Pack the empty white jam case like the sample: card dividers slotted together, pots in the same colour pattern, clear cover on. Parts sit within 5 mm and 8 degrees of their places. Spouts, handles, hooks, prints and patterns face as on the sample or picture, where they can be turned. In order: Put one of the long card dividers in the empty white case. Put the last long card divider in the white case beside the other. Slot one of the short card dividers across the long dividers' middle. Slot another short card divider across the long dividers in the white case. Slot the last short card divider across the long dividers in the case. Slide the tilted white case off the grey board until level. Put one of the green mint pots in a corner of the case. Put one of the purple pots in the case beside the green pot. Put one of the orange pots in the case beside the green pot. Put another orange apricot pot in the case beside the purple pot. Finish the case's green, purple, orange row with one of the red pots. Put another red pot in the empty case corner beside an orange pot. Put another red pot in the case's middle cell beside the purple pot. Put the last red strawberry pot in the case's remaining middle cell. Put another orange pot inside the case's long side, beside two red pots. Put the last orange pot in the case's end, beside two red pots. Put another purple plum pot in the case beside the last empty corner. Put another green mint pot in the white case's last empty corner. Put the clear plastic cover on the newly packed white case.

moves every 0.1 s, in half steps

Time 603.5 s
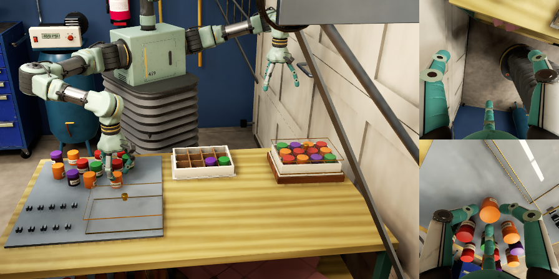C527 R425678539500600500408500460042t500470646i525514646m475514647e360606566 L569635646500600500438500421142t500582647i571459647m429459647e569586716

R499508502t500504501i496498500m505498500
Rt500504501i496498500m504497500
Rt500504500i496498500m504497500
Ri501501500m500500499
Rt500505498i495497498m506497497
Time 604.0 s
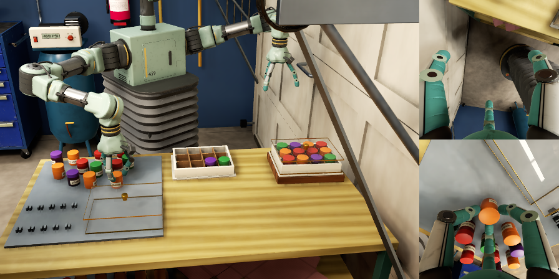C527 R425679539500600500408500461037t500473647i524514647m477513647e360606566 L569635646500600500438500421142t500582647i571459647m429459647e569586716

Rt500509497i490494496m511494495
Rt500511496i485492494m515491494
hold
R499486502m514492494
R499468502
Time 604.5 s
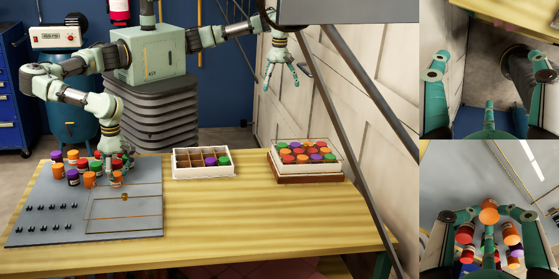C527 R424678539500600500408500461034t500475646i522513646m479512646e360606566 L569635646500600500438500421142t500582647i571459647m429459647e569586716

R507446505500508500500i487493494
R518424510500522500500
R537420521500542500500
R559432531500558500500
R578454539500570500500
